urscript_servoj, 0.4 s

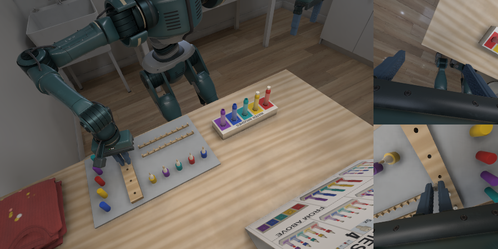R joints 104 88 -115 101 -92 79 -140, 370 -493 71, 0 0 -100, -45 -89 0, 10. L joints 104 54 -88 98 -80 102 -135, 462 278 244, 0 0 -100, 0 -100 0, 110. Torso joints 364. Base. Camera 829 -492 640, -57 32 -75, 62 77 -14
servoj([1.8116, 1.5422, -2.0047, 1.7670, -1.6079, 1.3779, -2.4484]) # right
rq_move(231) # right
servoj([1.8091, 0.9510, -1.5314, 1.7089, -1.3985, 1.7816, -2.3626]) # left
rq_move(0) # left
set_torso([0.364])
set_base([0.000, 0.000, 0.0000])

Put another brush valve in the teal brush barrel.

servoj([1.9303, 1.3644, -2.0608, 1.9075, -1.5545, 1.4212, -2.2065]) # right
rq_move(254) # right
set_base([0.000, 0.000, 0.0001])
